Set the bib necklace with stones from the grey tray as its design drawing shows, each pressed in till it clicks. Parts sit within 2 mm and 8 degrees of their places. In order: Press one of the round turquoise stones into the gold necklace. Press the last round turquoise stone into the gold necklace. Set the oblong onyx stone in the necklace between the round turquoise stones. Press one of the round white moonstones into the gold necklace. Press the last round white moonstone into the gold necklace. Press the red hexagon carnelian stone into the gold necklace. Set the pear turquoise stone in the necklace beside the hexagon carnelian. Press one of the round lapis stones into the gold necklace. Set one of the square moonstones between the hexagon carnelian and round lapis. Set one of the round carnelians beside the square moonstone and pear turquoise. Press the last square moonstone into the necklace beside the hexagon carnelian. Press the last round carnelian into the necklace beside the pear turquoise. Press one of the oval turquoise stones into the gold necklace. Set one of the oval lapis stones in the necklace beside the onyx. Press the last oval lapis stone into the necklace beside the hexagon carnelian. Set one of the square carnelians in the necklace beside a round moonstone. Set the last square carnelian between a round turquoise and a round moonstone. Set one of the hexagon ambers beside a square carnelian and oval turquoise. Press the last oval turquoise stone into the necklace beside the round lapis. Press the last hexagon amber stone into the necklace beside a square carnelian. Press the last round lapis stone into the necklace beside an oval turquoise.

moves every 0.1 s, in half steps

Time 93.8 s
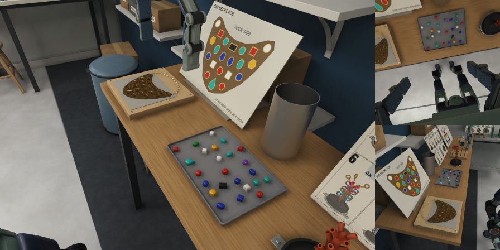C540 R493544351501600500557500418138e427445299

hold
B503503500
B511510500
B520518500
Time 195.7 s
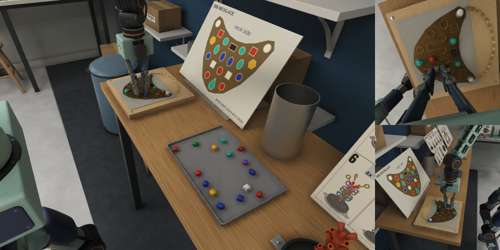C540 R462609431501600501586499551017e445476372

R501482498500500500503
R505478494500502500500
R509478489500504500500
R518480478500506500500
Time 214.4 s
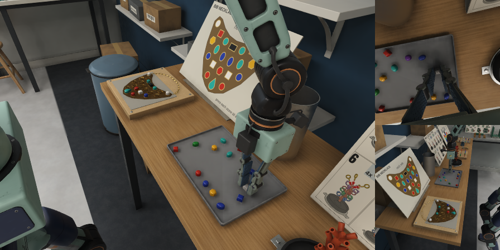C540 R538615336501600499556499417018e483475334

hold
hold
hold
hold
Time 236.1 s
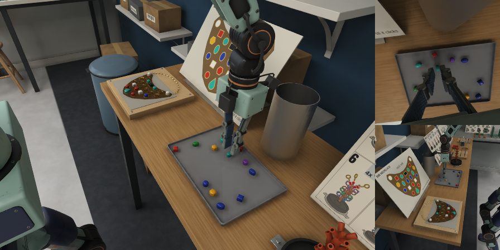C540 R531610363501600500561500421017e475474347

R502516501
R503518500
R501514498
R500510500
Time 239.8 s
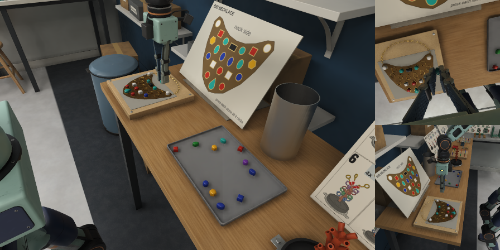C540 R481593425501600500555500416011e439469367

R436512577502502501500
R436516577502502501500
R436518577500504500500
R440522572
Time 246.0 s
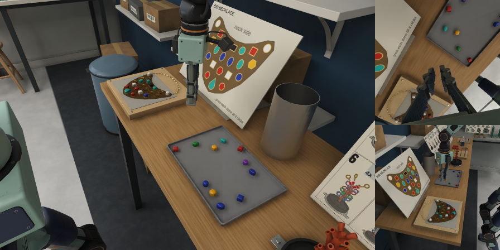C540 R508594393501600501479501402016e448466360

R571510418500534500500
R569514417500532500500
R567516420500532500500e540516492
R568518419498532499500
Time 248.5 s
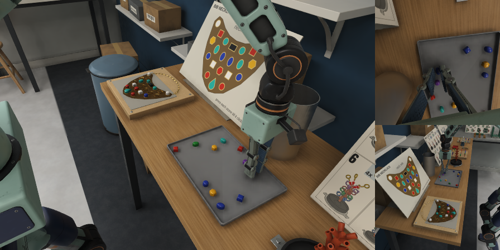C540 R544615348501600499422501438016e479484354

hold
hold
R500500500500500500484
hold
hold
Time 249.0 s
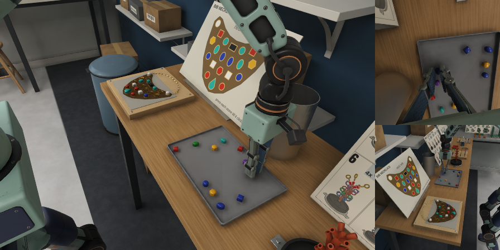C540 R544615348501600499422501438012e479484354

hold
hold
hold
hold
hold
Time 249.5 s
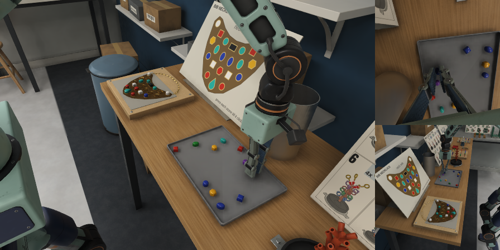C540 R544615348501600499422501438011e479484354

R500492500
R500484500
R500476500
R499470502
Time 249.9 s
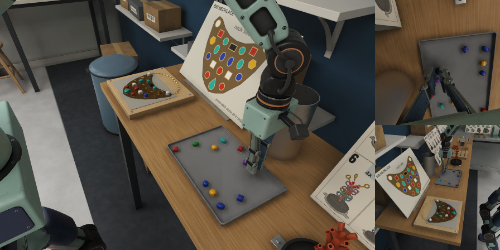C540 R544611348502600499422501438011e478482353

R490466509500498500500
R478464523500494500500
R463466542499486502500
R451468556499480502500
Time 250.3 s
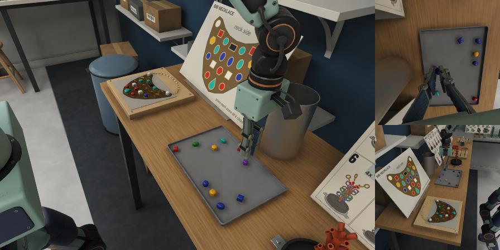C540 R538603355501600499427501432011e472477354

R438470568500474500500
R434470573500468500500
R432474576499466502500
R429476579499464502500e445478516
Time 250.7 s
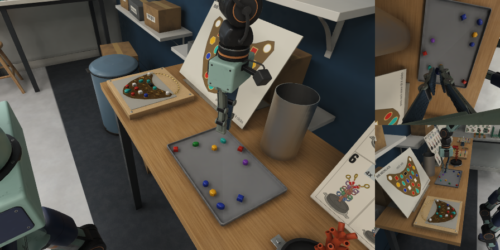C540 R524597371502600499445500417011e460469357

R429478579500464500500e446482515
R429482579502464501500e451484512
R429486579500462503500
R431488580499464502500
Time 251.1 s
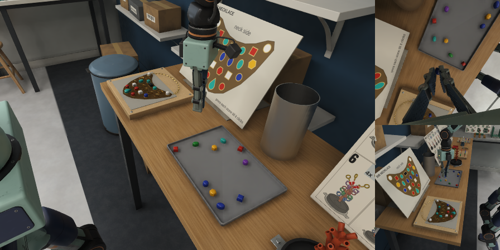C540 R509593389502600500470500405011e448466360

R431492580500464500500
R429498579502464501500
R429502579502464501500
R429506579500464500500
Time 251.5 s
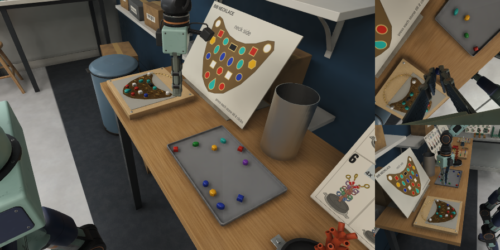C540 R493593406502600500497500400011e441466363

R431510580500464500500
R431512580502464501500
R429514579502464501500
R429516579503464500500
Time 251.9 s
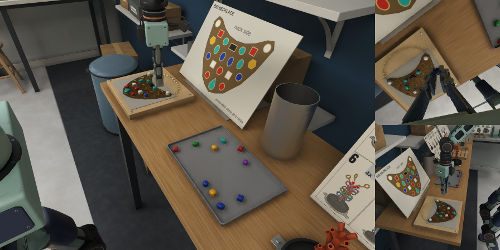C540 R478596424502600500525500403011e435470369

R437522572503466500500
R443526565502466501500
R455530551502470501500
R469532534500478500500
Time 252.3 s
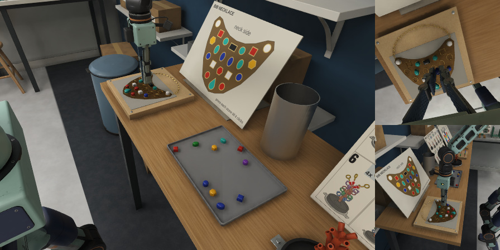C540 R467602437501600501546500411011e432476376

R485526518501486498500
R495520506503490500500
R500510500
R501506498
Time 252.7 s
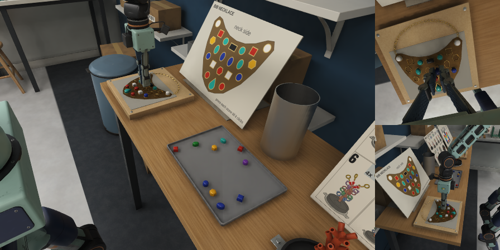C540 R465605438502600502552501414011e432479378

hold
hold
hold
R502506501500502500500
R503512500
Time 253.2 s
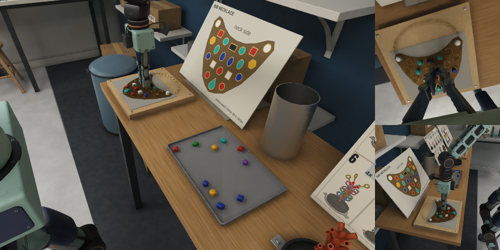C540 R465606438502600501551500414011e432479378

R501514498500502500500
R500512500
R500510500
R500508500
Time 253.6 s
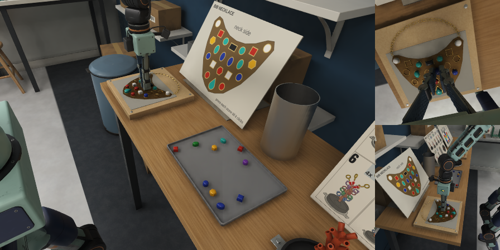C540 R466609438502600501551500414011e433481379

R500508500
R500510500
R500516500
R500520500
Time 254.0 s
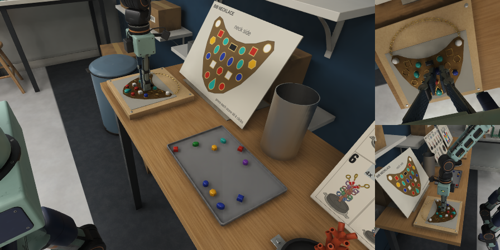C540 R465609438502600502551501414011e433481380

R500524500
R500526500
hold
hold
R500516500
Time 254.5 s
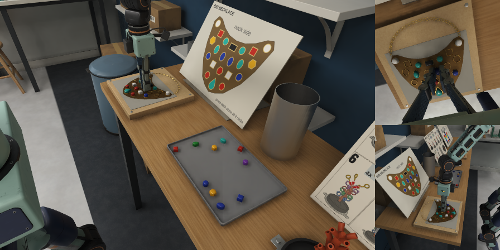C540 R465610438502600502551501414011e433482380

R500506500
R500500500
R500496500
hold
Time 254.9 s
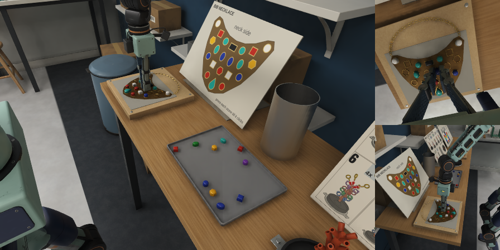C540 R465610438502600501551501414011e433481379

hold
R500498500500500500510
R500498500499500502505
R500500500e493504505
R500502500e491504505
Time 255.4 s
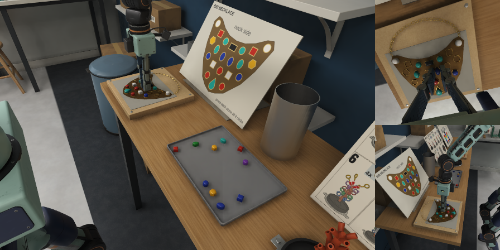C540 R466609438501600501550501414016e433481380

Re496502502
R500498500
R500498500
R500496500
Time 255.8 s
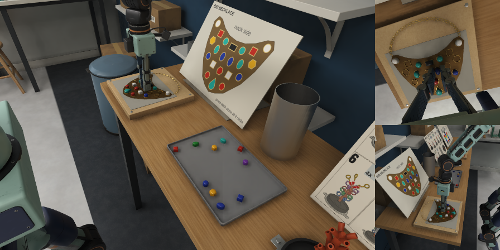C540 R465609438501600501551500414016e432482380

R500488500
R503480497
R506474487501502498500
R513472472498504499500
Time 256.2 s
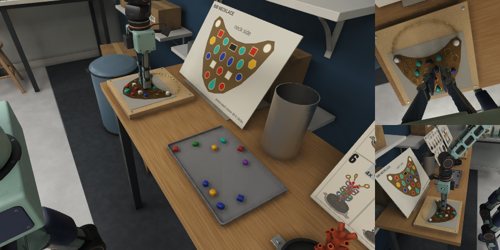C540 R466606438501600501550500414016e432479378

R525470451498506499500
R538474433500510500500
R544476417500514500500
R546478411499516502500
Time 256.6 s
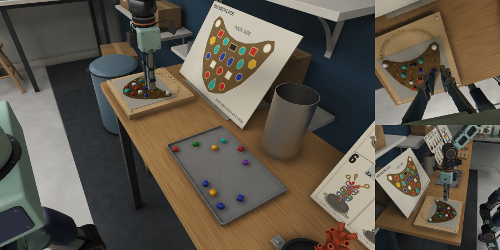C540 R472600426502600501545500411016e434470370

R546480411499518502500
R548482408498520499500
R547484409498518499500
R547488409499518502500
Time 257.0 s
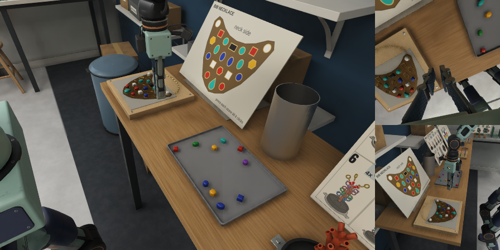C540 R483596403502600501531500405016e438462360

R550490406499520502500
R548494408498520499500
R548496408498520499500
R548500408497520500500
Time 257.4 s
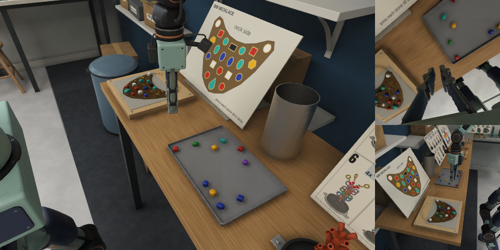C540 R492594385502600501518501402016e443458351

R548504408499520502500
R548506408500520500500
R550510406498520499500
R548512408498518499500
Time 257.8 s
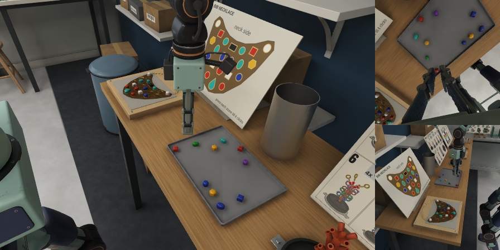C540 R504595362502600500501500400016e450457345

R547516409498518499500
R547518409500520500500
R547520409500520500500
R549522410498520499500e547520484
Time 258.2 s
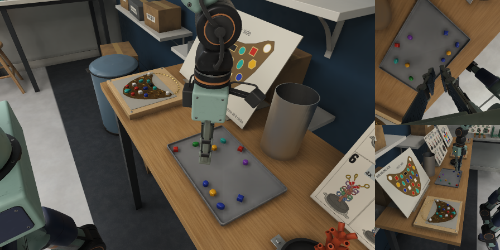C540 R514599342501600500486501401016e460459339

R544526417498518499500
R539530428498516499500
R530532445500514500500
R519534461500512500500
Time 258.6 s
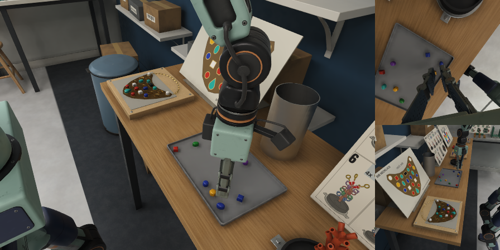C540 R522605325501600500474500403016e471464335

R511528481498508499500
R504518493498504499500
R500510500
hold
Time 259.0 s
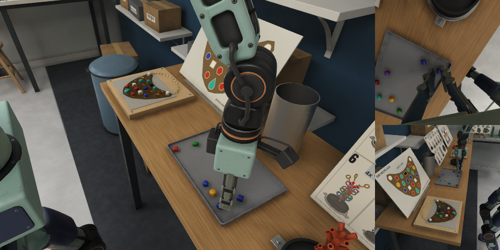C540 R524610323501600499470500405016e475467334

R500502500
hold
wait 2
R497506500
R497514500
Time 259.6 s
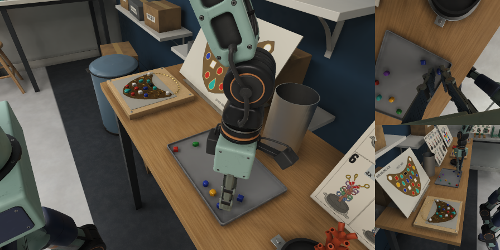C540 R524610323502600499470500405016e475467334

R497516500500498500500
R500514500
R499510502
R500508500
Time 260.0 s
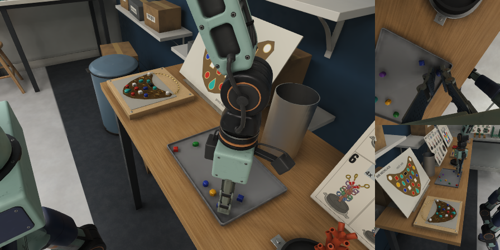C540 R523614323502600499471500404016e477469334

R500506500
hold
hold
R500500500500500500484
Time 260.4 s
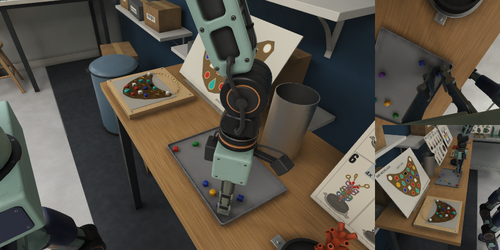C540 R523615323502600499471500404016e478469334

hold
hold
hold
hold
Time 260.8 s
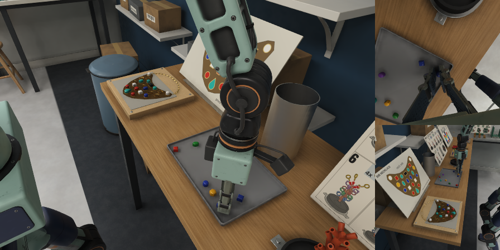C540 R523615323502600499471500404011e478469334

hold
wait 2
R500494500
R500486500
R500476500
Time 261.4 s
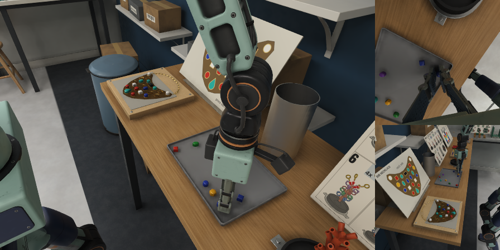C540 R523613323502600499471500404011e477469334

R497468503
R491466514
R484466528499498502500
R475468552499494502500
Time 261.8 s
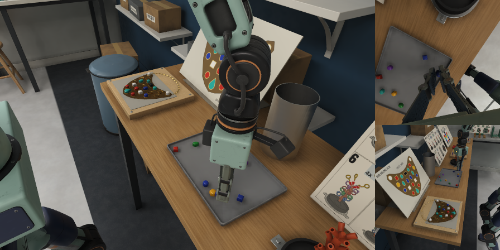C540 R522606326501600499471500404011e470464336

R465470570500490500500
R457472583500486500500
R452472592500482500500
R452476595500482500500
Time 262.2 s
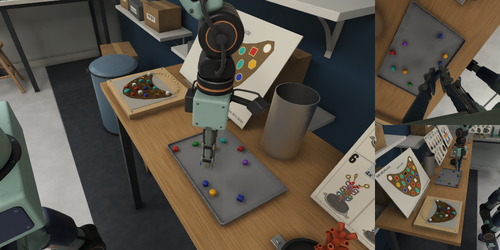C540 R514600341502600499479500402011e459459341

R452478595502482501500
R451478597502480501500
R451480600500480500500e453496528
R451484597500480500500e459500531
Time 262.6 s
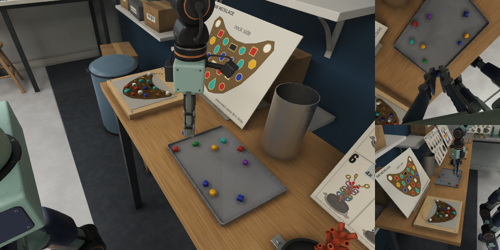C540 R503595365502600499496499400011e448457347

R452488595502480501500e464504527
R452490598502480501500e470506527
R449494598502480501500
R451498597500480500500
